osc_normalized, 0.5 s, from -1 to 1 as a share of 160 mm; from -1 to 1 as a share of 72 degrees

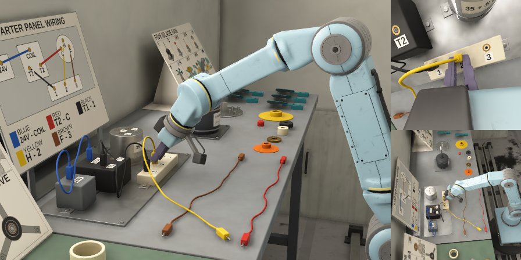R 603 -77 51, 56 -7 -83, -15 -99 -1, 12. Base. Camera 160 1040 481, 28 -91 -29, -95 -30 0

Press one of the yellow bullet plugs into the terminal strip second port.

[-0.001, 0.000, 0.000, 0.000, -0.007, 0.000, 0.40, 0.000, 0.000, 0.000]
